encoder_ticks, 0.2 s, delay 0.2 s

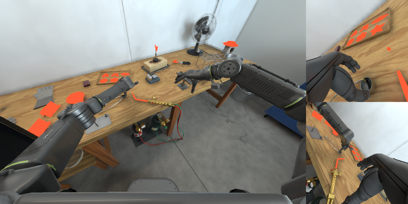R joints 78 60 -73 105 101 -48 -20, 542 -163 1013, 14 22 -97, 51 82 26, 81, tips 12 -10 103, 18 89 104, 3 89 106, -10 83 104, -24 78 90. L joints 64 19 -71 56 19 -80 88, 688 230 821, 8 10 -99, -66 -74 -13, 50, tips 13 -7 104, 20 -70 106, 5 -70 106, -9 -33 55, -18 -33 50. Torso joints 691. Base. Head 0 49. Camera 133 -1 1359, 66 0 -75, 0 -100 0
2934,2734,1220,3240,3197,1505,1824,81,12,-10,103,18,89,104,3,89,106,-10,83,104,-24,78,90,2774,2269,1246,2681,2269,1137,3046,50,13,-7,104,20,-70,106,5,-70,106,-9,-33,55,-18,-33,50,691,0,0,2048,2049,2601

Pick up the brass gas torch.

2939,2727,1203,3250,3144,1519,1893,67,12,2,104,18,77,105,3,79,105,-10,77,103,-24,73,92,2781,2279,1222,2712,2254,1120,3072,40,13,-13,105,20,-66,106,5,-65,106,-9,-33,55,-18,-33,50,692,0,0,2048,2049,2601
